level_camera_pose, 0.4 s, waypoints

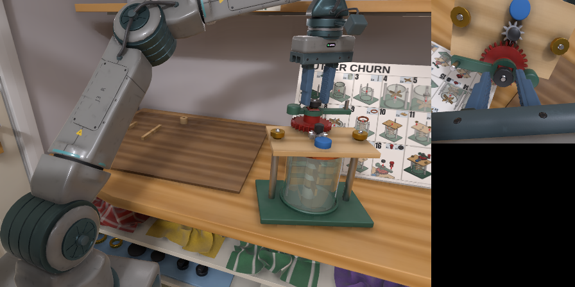R 206 164 583, 0 100 -1, -95 0 -30, 34. Base. Camera 390, 0 42 91, 100 0 0
R551541396500600499405500470034 B500500500

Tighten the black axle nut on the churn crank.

R551541396500600499465499406042
